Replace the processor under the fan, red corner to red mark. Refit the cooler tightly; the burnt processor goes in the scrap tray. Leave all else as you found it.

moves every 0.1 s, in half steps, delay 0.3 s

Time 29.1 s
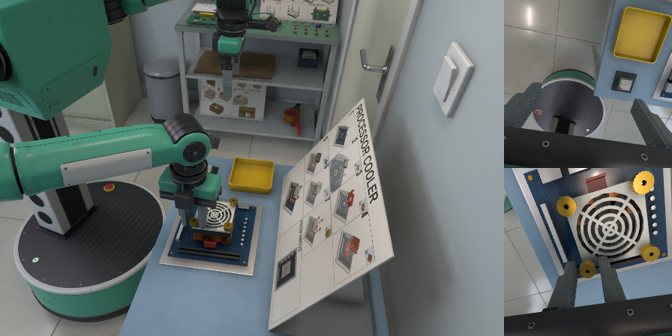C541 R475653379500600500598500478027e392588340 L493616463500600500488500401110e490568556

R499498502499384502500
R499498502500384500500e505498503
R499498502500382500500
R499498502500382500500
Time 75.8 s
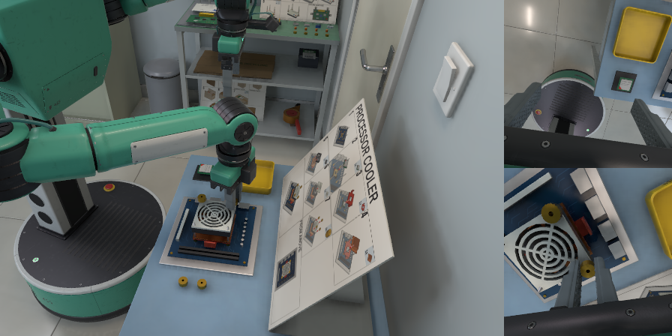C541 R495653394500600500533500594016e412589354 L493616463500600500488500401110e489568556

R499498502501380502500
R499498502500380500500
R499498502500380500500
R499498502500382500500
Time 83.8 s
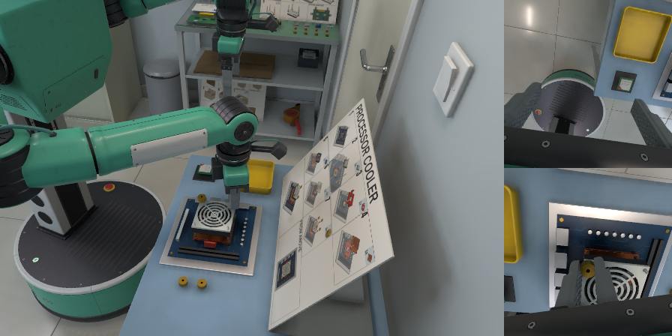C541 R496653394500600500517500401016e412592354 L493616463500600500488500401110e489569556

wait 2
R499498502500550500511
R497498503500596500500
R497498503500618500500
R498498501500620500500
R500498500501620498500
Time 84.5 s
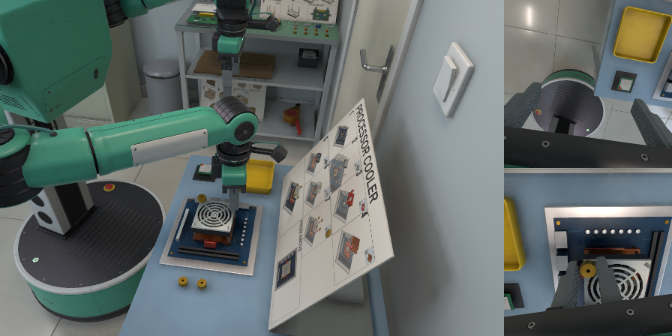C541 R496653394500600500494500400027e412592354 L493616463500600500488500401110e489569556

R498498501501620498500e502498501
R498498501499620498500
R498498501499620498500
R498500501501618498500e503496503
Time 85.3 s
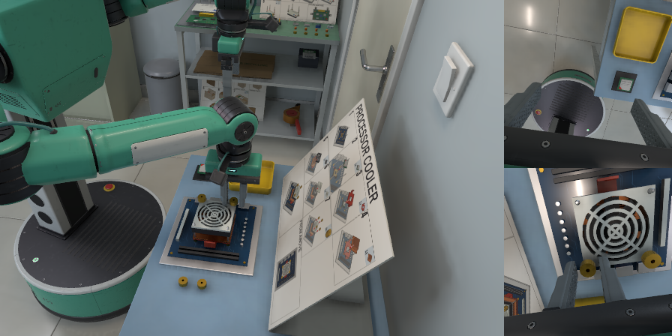C541 R496653394500600500402500520027e412591354 L493616464500600500488500401110e489569556

R498500501499620498500
R498498501500620500500
R498498501500620500500e506492507
R498498501499618498500
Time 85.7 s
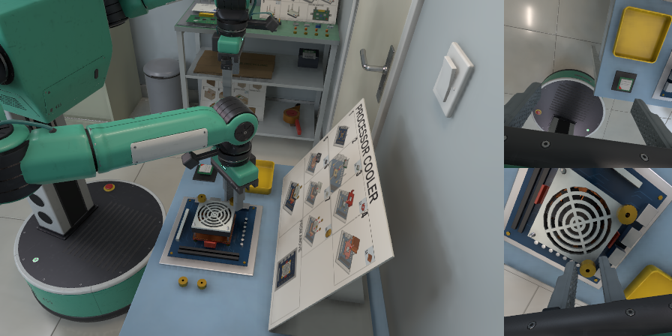C541 R495653394500600500451500587027e412590354 L493616463500600500488500401110e489569556

R499498502499618498500
R497498503501620498500
R498498501501620498500
R498498499500620500500
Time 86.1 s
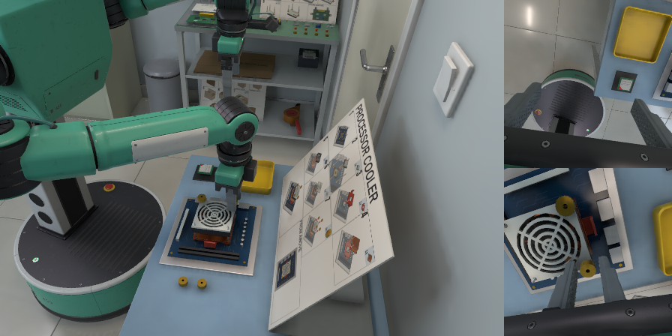C541 R496653394500600500534500594027e412589355 L493616464500600500488500401110e489570556

R498498501500620500500
R499498502500618500500
R498498501499618498500e506492505
R498498501499620498500
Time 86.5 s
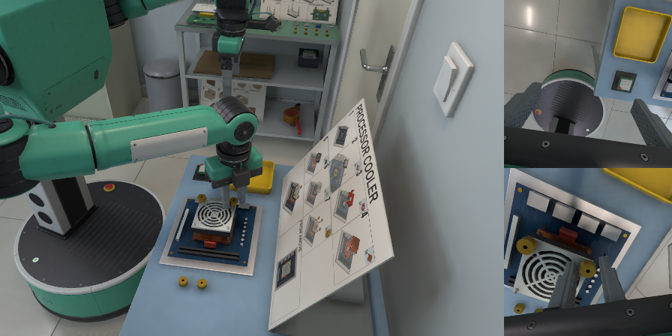C541 R495653394500600500594500535027e412589354 L493616463500600500488500401110e489570556

R498496501501612498500
R498498501502570499500
R498498501500528500500
hold
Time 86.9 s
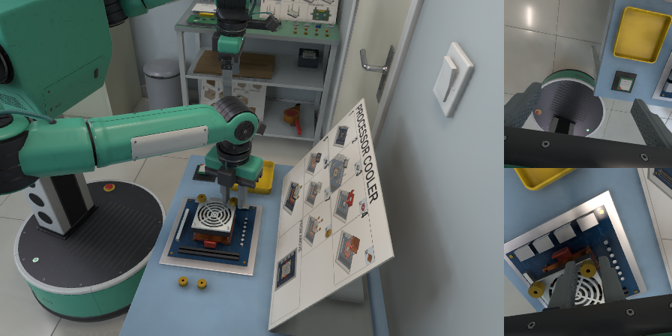C541 R495653394500600500588500453027e412587355 L493616463500600500488500401110e489569556

hold
R498498501500452500482
R498498501500404500500
R498498501501382502500
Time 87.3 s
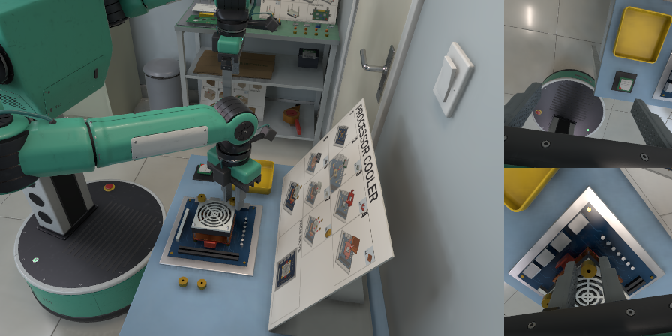C541 R495653394500600500576500435027e412587355 L493616464500600500488500401110e489569556

R498498501501380502500e506504505
R498498501498380501500
R498498501498380501500
R498498501498380501500
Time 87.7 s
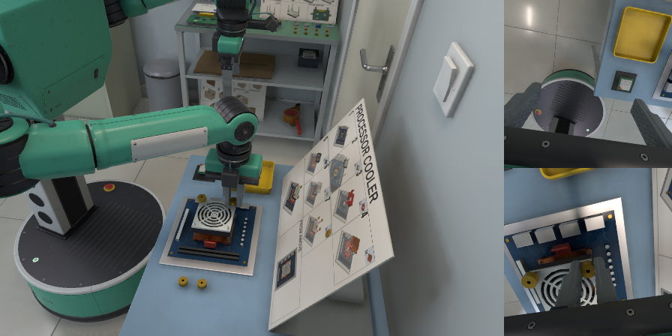C541 R496653394500600500600500493016e412588354 L493616463500600500488500401110e489569556

R498498501500380500500
R499498502499380502500
R499498502499382502500
R499498502500382500500e503500503
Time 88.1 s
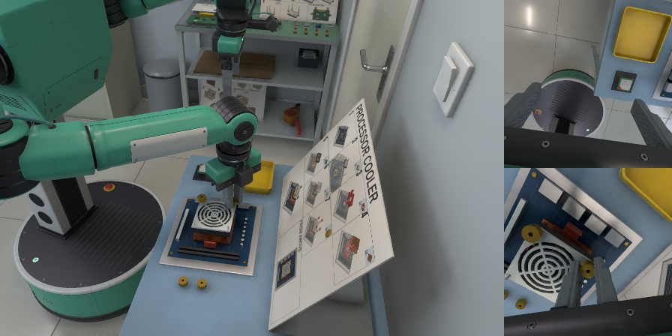C541 R495653394500600500570500572016e412589354 L493616463500600500488500401110e489569556

R499498502500380500500
R499498502500380500500
R499498502500382500500
R499498502498380501500
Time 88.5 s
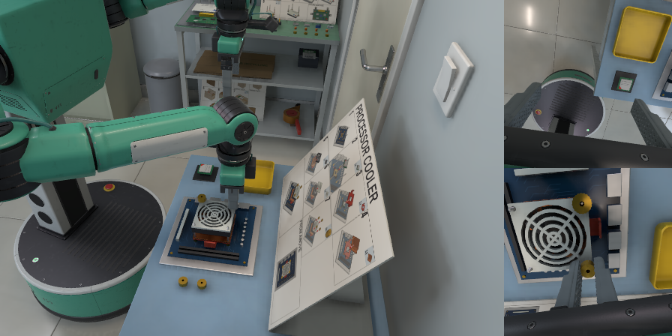C541 R495653394500600500491500600016e412589354 L493616463500600500488500401110e489569556

R499498502498380501500
R499498502499380502500
R499498502501380502500
R499498502501380502500e506500505
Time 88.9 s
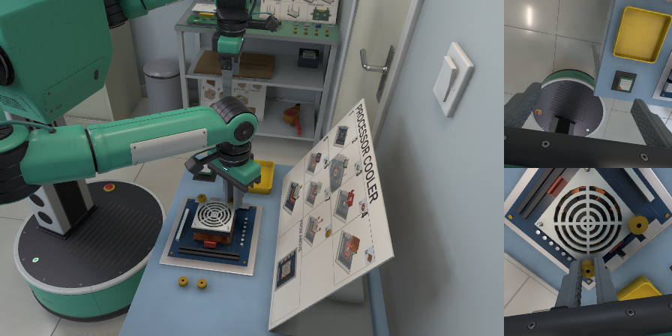C541 R495653394500600500419500558016e412591354 L493616463500600500488500401110e489569556

R499498502500380500500
R499498502500380500500
R497498503499380502500
R497498503499382502500
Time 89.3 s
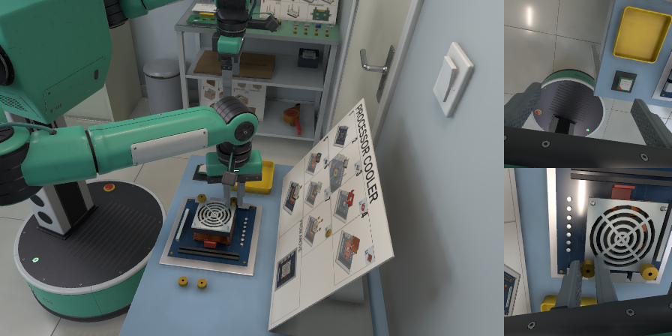C541 R496653394500600500403500477016e412591354 L493616463500600500488500401110e489569556

R497498503499380502500
R497498503498380501500
R497498503498388501500
R497498503499430502500
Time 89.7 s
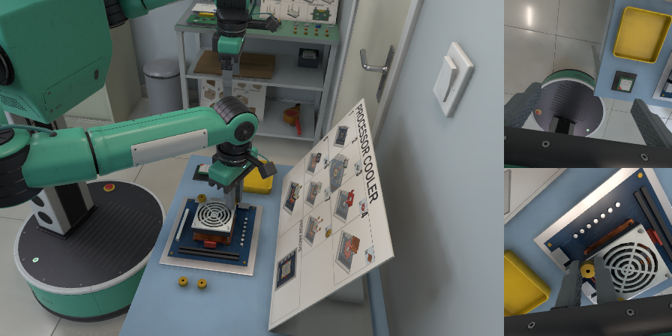C541 R496653394500600500454500411016e412592354 L493616463500600500488500401110e489569556

R497498503501472502500
hold
R497498503500500500500
R497498503500508500511e506494505
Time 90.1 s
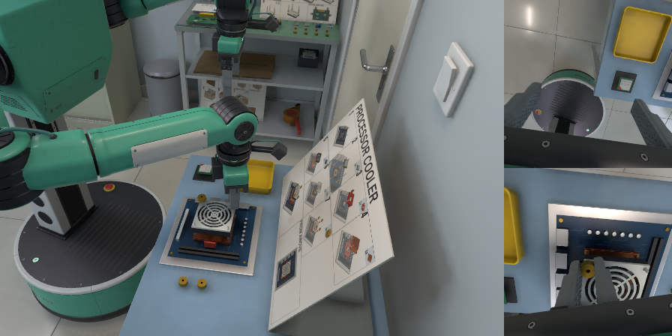C541 R496653394500600500516500401016e412593354 L493616463500600500488500401110e489569556

R497498503500548500500
R498498501500592500500
R500498500499614498500
R500498500499618498500
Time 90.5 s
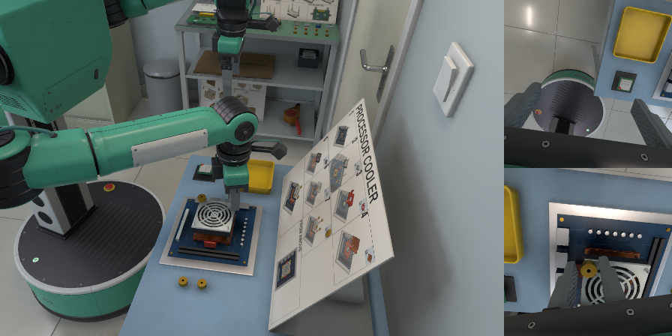C541 R495653394500600500512500401027e412593354 L493616463500600500488500401110e489569556

R498498501501616498500
R498498501501618498500
R498498501502618499500e503494503
R498498501502618499500
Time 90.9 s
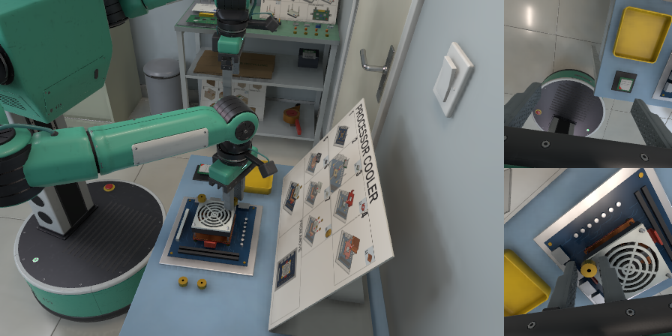C541 R496653394500600500437500422027e412592354 L493616464500600500488500401110e489569556

R498496501500618500500
R496498501500618500500
R498498501499618498500
R498498501499618498500
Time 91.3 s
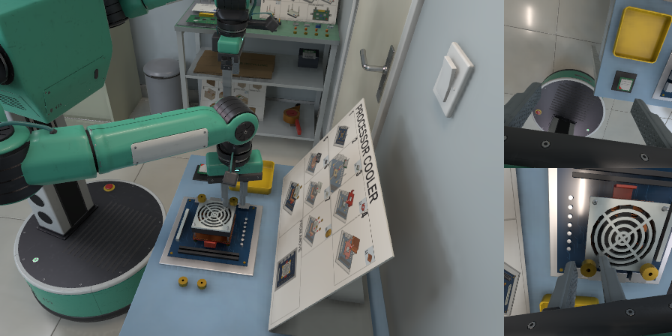C541 R496653394500600500400500496027e412591354 L493616464500600500488500401110e489569556

R498498501499618498500
R498498501501618498500e503492503
R498498501501618498500
R498496501502616499500
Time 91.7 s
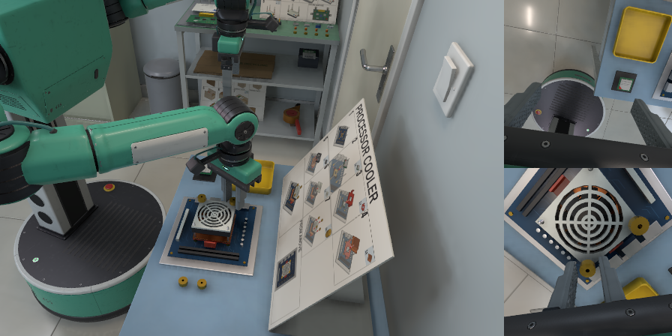C541 R496653394500600500431500572027e412591354 L493616463500600500488500401110e489569556

R499498502500618500500
R498498501500618500500
R498498501499618498500
R498498501499616498500
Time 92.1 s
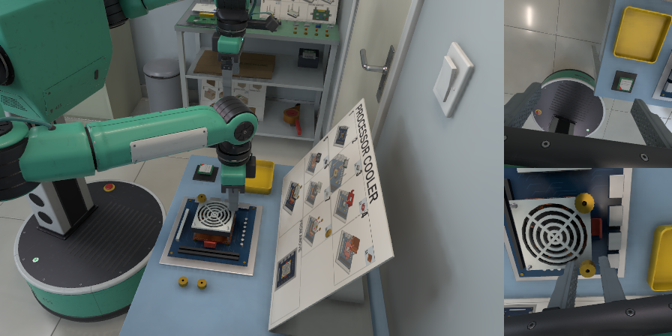C541 R495653394500600501508499600027e412589354 L493616464500600500488500401110e489569556

R499498502500618500500
R498498501502618499500e506492505
R498498501501618498500
R498498501499610498500
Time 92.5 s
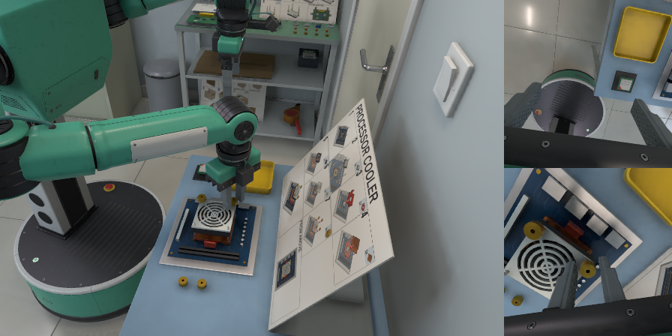C541 R495653394500600500580500560027e412589354 L493616463500600500488500401110e489569556

R498498501500570500500
R498498501500528500500
R498498501
hold
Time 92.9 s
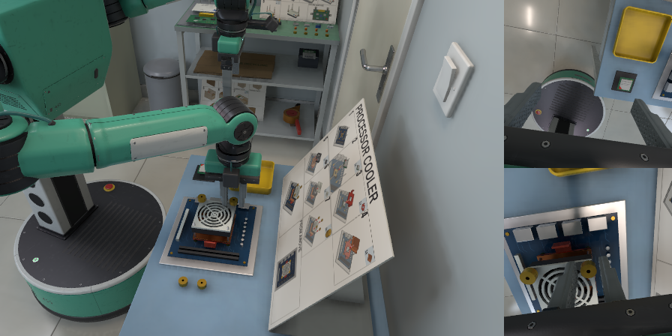C541 R495653394500600500599500484027e412587354 L493616464500600500488500401110e489569556

hold
hold
R498498501500452500482
R498498501501406502500
R498498501501384502500
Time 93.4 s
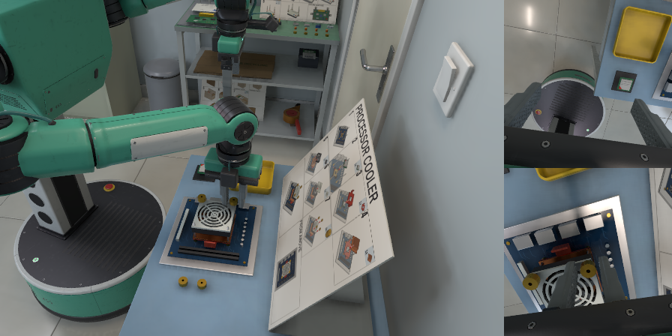C541 R495653394500600500598500479027e412587354 L493616464500600500488500401110e489569556

R499498502498384501500
R499498502498382501500
R499498502500382500500
R498498501500382500500e502504501
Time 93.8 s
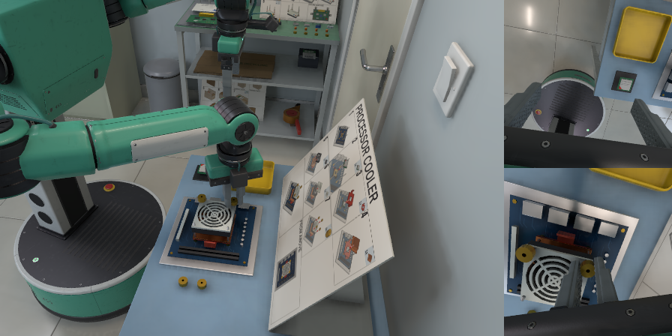C541 R495653394500600500591500542016e412588354 L493616463500600500488500401110e489569556

R498498501500384500500
R498498501500382500500
R499498502499382502500
R499498502499382502500
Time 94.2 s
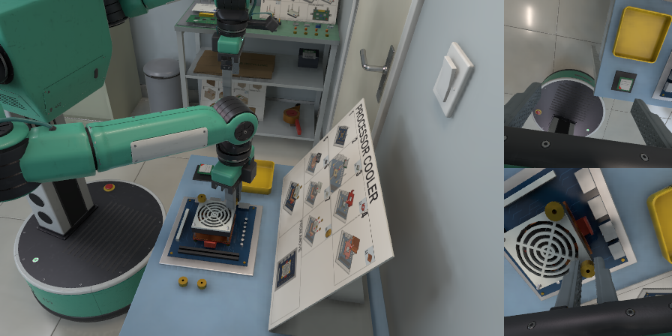C541 R495653394500600500529500596016e412589354 L493616463500600500488500401110e489569556

R499498502500382500500
R499498502500380500500
R499498502500382500500e506498505
R499498502501382502500
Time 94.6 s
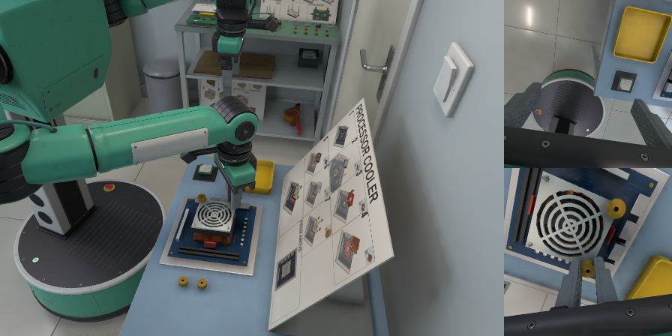C541 R495653394500600500448500585016e412590354 L493616463500600500488500401110e489569556

R499498502500382500500
R499498502500382500500
R499498502500382500500
R499498502498382501500
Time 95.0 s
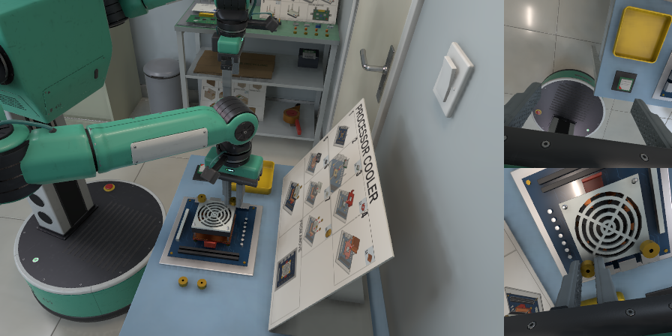C541 R495653394500600500401500517016e412590354 L493616463500600500488500401110e489569556

R499498502498382501500
R499498502499382502500
R499498502501382502500
R499494502501382502500
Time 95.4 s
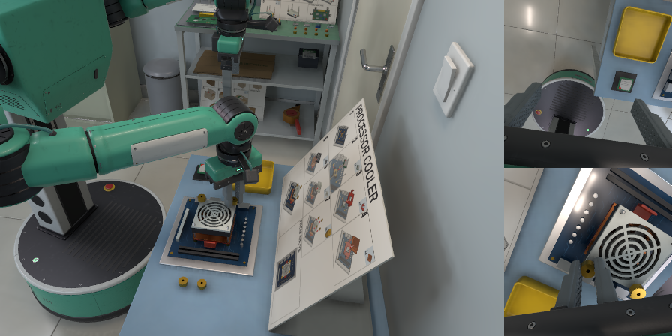C541 R496653394500600500422500437016e412592354 L493616463500600500488500401110e489569556

R498492501500390500500e503494503
R498492501500428500500e503492503
Re503498503
R498496501500496500500
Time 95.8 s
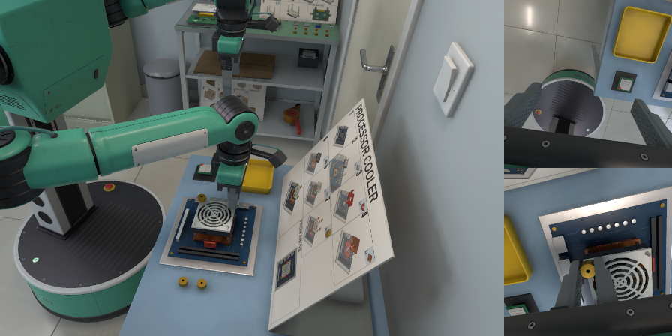C541 R496652394500600500495500400016e412593354 L493616463500600500488500401110e489569556

hold
R498496501500502500500
R496486501500514500500
R497476497500528500500
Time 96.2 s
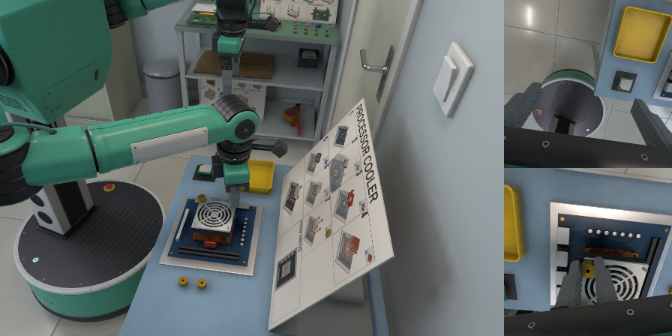C541 R496652394500600500517500401016e412592354 L493616464500600500488500401110e489570556

R496476478500544500500
R494484458500560500500
R492492431499580498500
R490496411499596498500
